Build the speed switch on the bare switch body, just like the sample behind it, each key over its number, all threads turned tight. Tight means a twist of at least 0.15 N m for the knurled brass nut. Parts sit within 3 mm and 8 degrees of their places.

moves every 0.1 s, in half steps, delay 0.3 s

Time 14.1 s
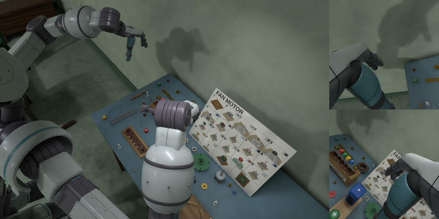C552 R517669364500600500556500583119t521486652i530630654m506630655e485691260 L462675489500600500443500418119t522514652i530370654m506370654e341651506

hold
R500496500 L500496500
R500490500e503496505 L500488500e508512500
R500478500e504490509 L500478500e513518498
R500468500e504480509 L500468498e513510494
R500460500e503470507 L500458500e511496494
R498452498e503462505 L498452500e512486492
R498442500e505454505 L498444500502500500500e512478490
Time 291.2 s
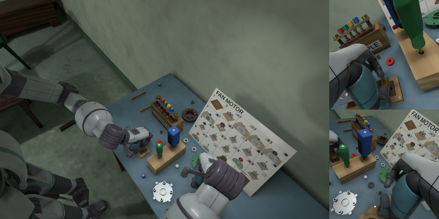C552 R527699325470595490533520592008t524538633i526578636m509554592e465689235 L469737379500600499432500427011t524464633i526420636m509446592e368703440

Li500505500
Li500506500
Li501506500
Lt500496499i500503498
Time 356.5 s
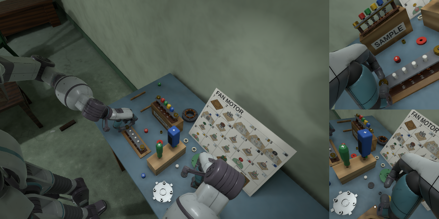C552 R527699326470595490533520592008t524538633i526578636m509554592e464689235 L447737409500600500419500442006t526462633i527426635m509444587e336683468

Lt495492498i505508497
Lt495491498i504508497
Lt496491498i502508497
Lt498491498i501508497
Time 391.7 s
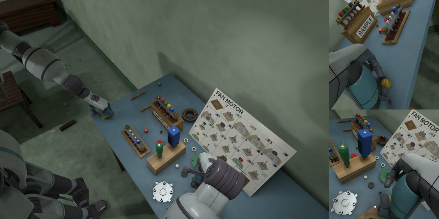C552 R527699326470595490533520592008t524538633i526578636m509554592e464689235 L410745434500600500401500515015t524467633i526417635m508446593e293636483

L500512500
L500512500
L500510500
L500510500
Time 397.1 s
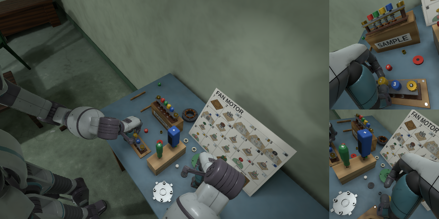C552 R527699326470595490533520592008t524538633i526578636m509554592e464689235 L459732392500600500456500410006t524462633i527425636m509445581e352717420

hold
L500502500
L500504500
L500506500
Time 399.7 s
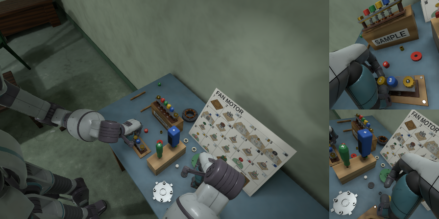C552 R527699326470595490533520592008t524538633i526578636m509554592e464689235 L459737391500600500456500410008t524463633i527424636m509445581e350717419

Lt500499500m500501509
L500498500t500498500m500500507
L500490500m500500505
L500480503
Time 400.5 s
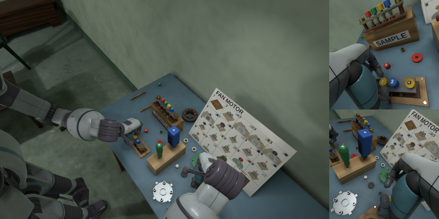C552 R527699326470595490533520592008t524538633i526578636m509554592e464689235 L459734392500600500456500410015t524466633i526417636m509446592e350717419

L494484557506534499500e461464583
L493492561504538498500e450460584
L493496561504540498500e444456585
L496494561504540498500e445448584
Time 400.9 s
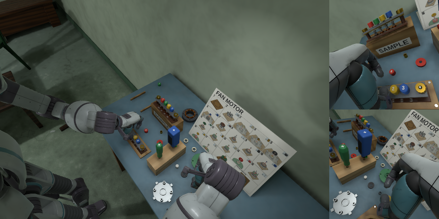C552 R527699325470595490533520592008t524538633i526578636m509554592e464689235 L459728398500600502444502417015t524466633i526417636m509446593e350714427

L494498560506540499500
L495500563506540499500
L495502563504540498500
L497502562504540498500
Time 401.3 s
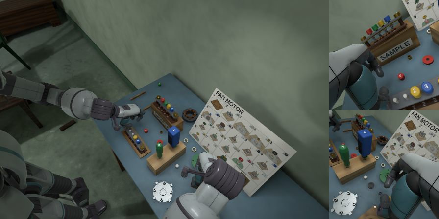C552 R527699326470595490533520592008t524538633i526578636m509554592e464689235 L458727410502600506424505436015t524466633i526417636m509446593e340705444

L499502563504540498500
L500502562504540498500
L502502563501538498500
L505502562501538498500
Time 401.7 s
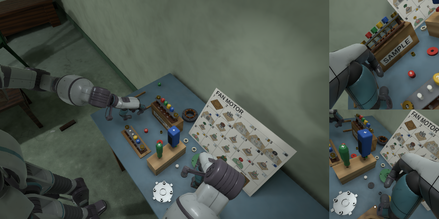C552 R527699326470595490533520592008t524538633i526578636m509554592e464689235 L458727424505599510408508463015t524466633i526417636m509446593e327690461

L505502562504540498500e472424553
L506504561504540498500
L509504563504540498500
L512504563503540500500
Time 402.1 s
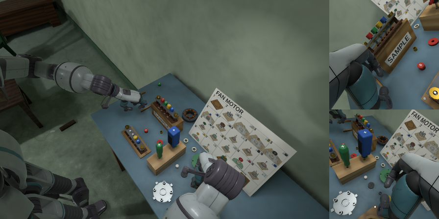C552 R527699326470595490533520592008t524538633i526578636m509554592e464689235 L458728434508599511402509485015t524466633i526417636m509446593e322679469

L513504564504540498500
L515506562504540498500
L516506560503538500500
L519506560503538500500
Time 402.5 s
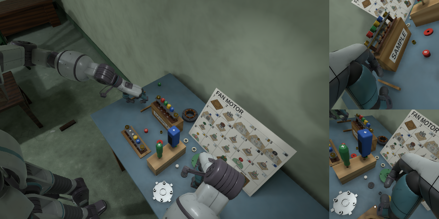C552 R527699326470595490533520592008t524538633i526578636m509554592e464689235 L461728448512598512402510517015t524466633i526417636m509446593e320663480

L521506560503538500500
L524508559504540498500
L527506559504540498500
L528506557506538499500
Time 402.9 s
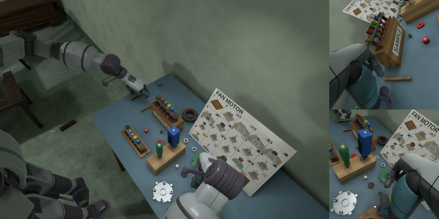C552 R527699326470595490533520592008t524538633i526578636m509554592e465689235 L464729458516598511409510540015t524466633i526417636m509446593e323656484

L528506554504538501500
L529506553504540501500
L532506552506540499500
L533506553506538499500e568510494
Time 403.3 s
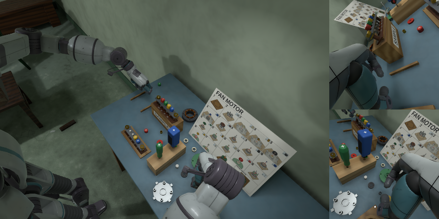C552 R527699326470595490533520592008t524538633i526578636m509554592e464689235 L470731469520597510423509564015t524466633i526417636m509446593e330653486

L533508550507538500500
L534508552507538500500
L534512549507540500500
L536512550507540500500
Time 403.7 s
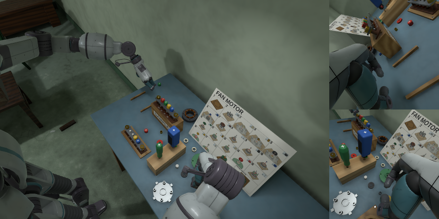C552 R527699326470595490533520592008t524538633i526578636m509554592e464689235 L476732480524597507444508582015t524466633i526417636m509446593e342656485

L538514550507538500500
L538520550507538500500
L535530547509536501500
L531536542508534503500
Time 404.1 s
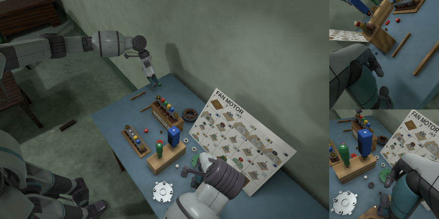C552 R527699326470595490533520592008t524538633i526578636m509554592e464689235 L484734491527596503472505596015t524466633i526417636m509446593e364658481

L524534532506524502500
L516528519506514502500
L505518511505506503500
L500506503503502502500
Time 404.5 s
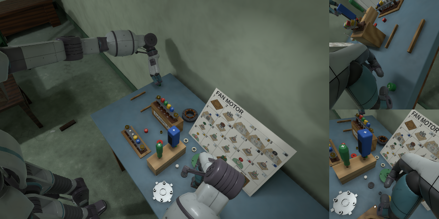C552 R527699326470595490532520592008t524538633i526578636m509554592e464689235 L490740498528596499494503600015t524466633i526417636m509446593e382657475

hold
hold
hold
hold
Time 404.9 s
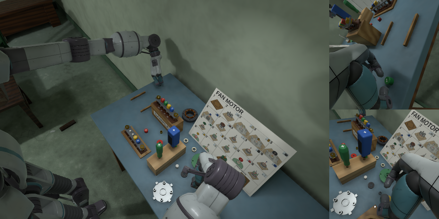C552 R527699326470595490533520592008t524538633i526578636m509554592e464689235 L492742500528596500498501600015t524466633i526417636m509446593e392656471

L500502500
L500504497
L499506494
L500508493
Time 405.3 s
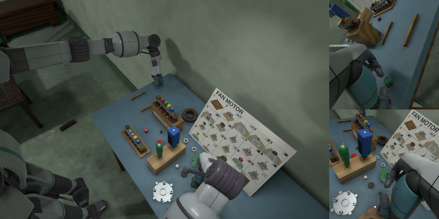C552 R527699326470595490533520592008t524538633i526578636m509554592e464689235 L492742500528596500498500600015t524466633i526417636m509446593e392656471

L500508493
L500510493
L499510494
L499510494
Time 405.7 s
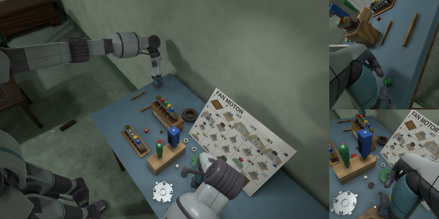C552 R527699326470595490533520592008t524538633i526578636m509554592e464689235 L492744499528596500498500600015t524466633i526417636m509446593e391657471

L501510496
L501510498
L500512500
L500512500
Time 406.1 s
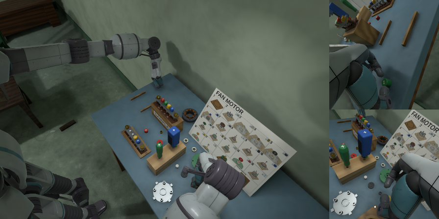C552 R527699326470595490533520592008t524538633i526578636m509554592e464689235 L492745498528596500498500600015t524466633i526417636m509446593e391658470

L500512500
L500510500
L500510500
L500500500
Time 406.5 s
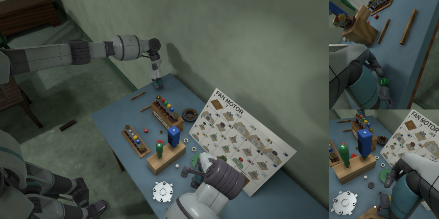C552 R527699326470595490533520592008t524538633i526578636m509554592e464689235 L492748498528596500498500600015t524466633i526417636m509446593e392659469

hold
hold
hold
hold
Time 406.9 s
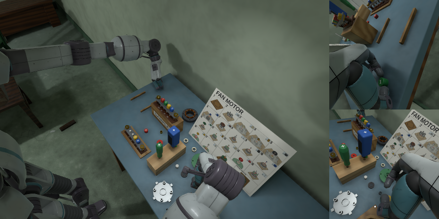C552 R527699325470595490533520592008t524538633i526578636m509554592e464689235 L492748498527596500498500600014t524466633i526417635m509446593e393659468

hold
L497500500i500501500
Lt500496500i500504500
Li500505500
L499500502t500496500i501505500
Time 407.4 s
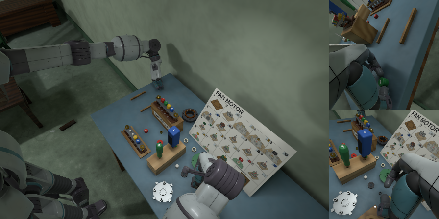C552 R527699326470595490533520592008t524538633i526578636m509554592e464689235 L492748498528596500498500600015t524466633i526417635m509446593e393659469

Li501505500
Lt500498500i501505500
Lt500503500i500501500
L500500500t500501499i500501499m500500499
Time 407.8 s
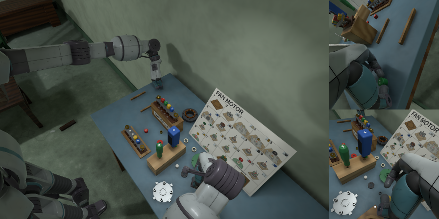C552 R527699326470595490533520592008t524538633i526578636m509554592e464689235 L491748498528596500498500600008t524462633i526422635m509446593e392659469

L500492500t500499498i500502498m500501496
L500482497500498500500t500498499
L496466495500496500500i500502500m500500496
L490456490500492500500m500500496
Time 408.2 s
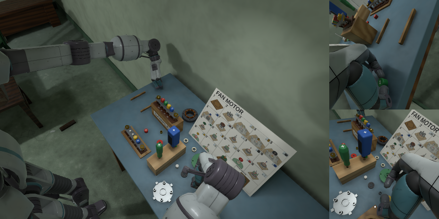C552 R527699326470595490533520592008t524538633i526578636m509554592e464689235 L491748498528596500498500600009t524464633i527424635m509446592e392659469

L481450482500482500500
L470452469500472500500t500498500i500502499m500500498
L461464458498464499500i500503499e375502541
L461474455500462497500t500497500m500499499
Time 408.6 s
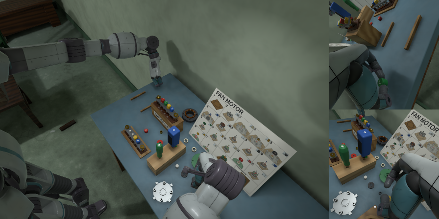C552 R527699326470595490533520592008t524538633i526578636m509554592e464689235 L490741497527596502494500600007t524463632i527425635m509446587e385659473

L460484452498460496500m500499498
L461490452497462498500t501496499i501504499m500499497
L460492452498460499500m500500497
L463492452498460499500t501496499
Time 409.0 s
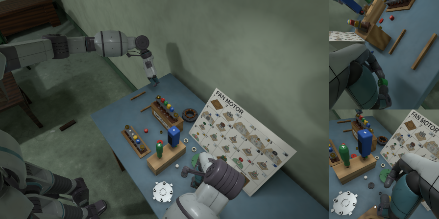C552 R527699326470595490533520592008t524538633i526578636m509554592e464689235 L482734488525596511466499594007t524463633i527426635m509445585e357658482

L464494450500460497500m500500498
L464496450500462497500e433482508
L467496450500462497500e440480509
L467496450498462499500e448484504
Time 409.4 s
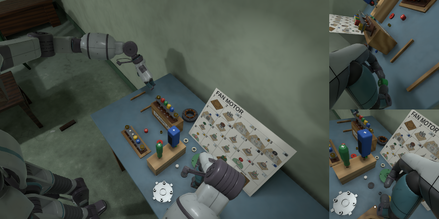C552 R527699326470595490533520592008t524538633i526578636m509554592e464689235 L475732480522596516444499583006t524462633i527426636m509445582e344657484

L470498446498462499500e456492500
L471494447498462499500
L474496444498460499500
L474496444498460499500
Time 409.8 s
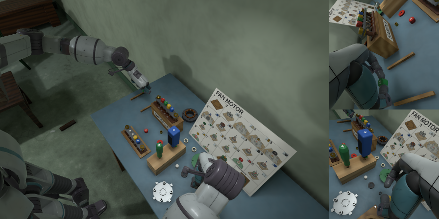C552 R527699326470595490533520592008t524538633i526578636m509554592e464689235 L467731469516596522421499562006t524462633i527426636m509445581e330653486

L478494445501460498500
L480496446501460498500
L482496443501460498500
L484496444500460500500
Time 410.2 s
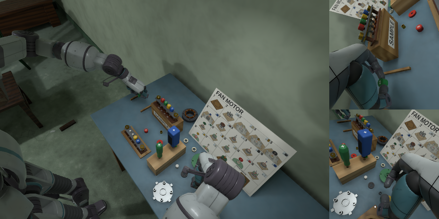C552 R527699326470595490533520592008t524538633i526578636m509554592e464689235 L462731459511596525409500541006t524462633i527426636m509445581e325656484

L487496442500460500500
L489496443502460501500
L489496440502460501500
L491496440502460501500e536558464
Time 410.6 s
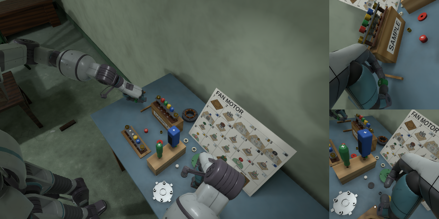C552 R527699326470595490533520592008t524538633i526578636m509554592e464689235 L458730448504596527401500514006t524462633i527426636m509445581e323664480

L494498439502460501500e542560461
L496496440502460501500
L497498439502460501500
L499498440502460501500
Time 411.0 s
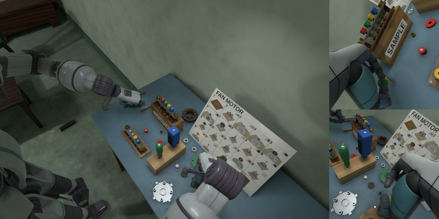C552 R527699326470595490533520592008t524538633i526578636m509554592e464689235 L455729436497596527401500486006t524462633i527426636m509445581e327676473

L501498440502462504500
L501498440502462504500
L503500438500460503500
L501504440500460503500e566552432
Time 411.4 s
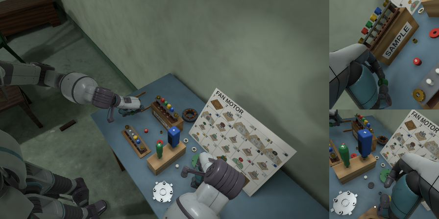C552 R527699326470595490533520592008t524538633i526578636m509554592e464689235 L454728425490596524409501459006t524462633i527426636m509445581e336688463

L503504448502468504500
L507502456503476502500e543546430
L508502461502478501500e514576374
L504506461502476501500e491600314
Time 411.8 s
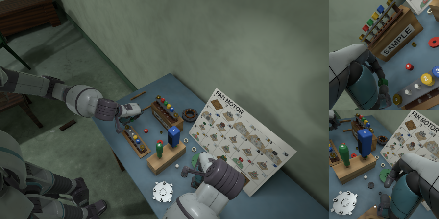C552 R527699326470595490532520592008t524538633i526578636m509554592e464689235 L454727413483597520423500436006t524462633i527426636m509445581e348700450

L499512457500472503500e487594284
L498516454503472502500e498568300
L500518458503474502500e506538347
L502520467503478502500e509520391
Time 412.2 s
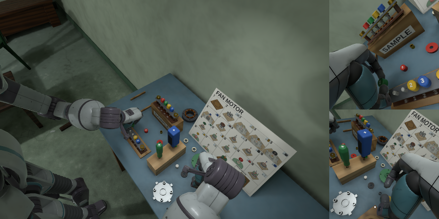C552 R527699326470595490533520592008t524538633i526578636m509554592e464689235 L455728405480597517435500424006t524462633i527426636m509445581e351714426

L503512482503488502500e509508440
Lt500497499i500503499
L501502498m500500501
Lm500500502
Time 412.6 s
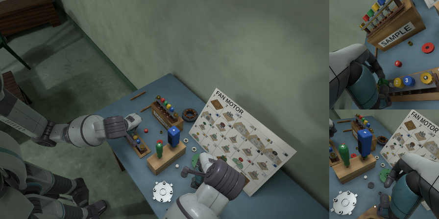C552 R527699325470595490533520592008t524538633i526578636m509554592e464689235 L455731398477596513450499414006t524462633i527426636m509445581e351724394

Lm500500503
hold
hold
L502500497
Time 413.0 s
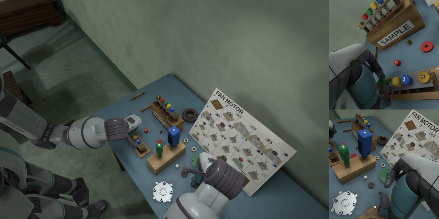C552 R527699326470595490533520592008t524538633i526578636m509554592e464689235 L455731397476596514450500414006t524462633i527426636m509445583e352724391

L506502495
L505506496
L503510500
L500512500
L500510500t501498499m500501501
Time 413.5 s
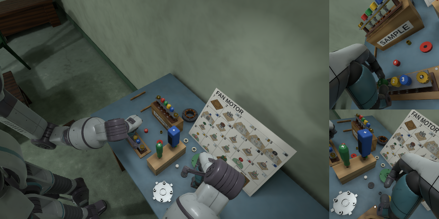C552 R527699326470595490533520592008t524538633i526578636m509554592e464689235 L456731397476596514450500414006t524462633i527426636m509445584e352724390

L500510500
L500510500
L500512500
L500510500
